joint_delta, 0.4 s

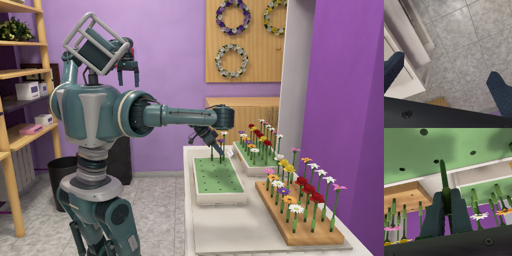R joints 86 59 -103 116 46 -93 116, 469 -350 154, 36 -51 -78, 81 59 -1, 10. L joints 139 39 -103 100 130 -102 61, 374 164 464, 0 0 -100, 0 100 0, 110. Torso joints 492. Base. Camera -700 -972 639, 80 54 -26, 56 -83 0

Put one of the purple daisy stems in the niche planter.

R486324524451540418594490 L499501500501500501500500 T501 B500500500
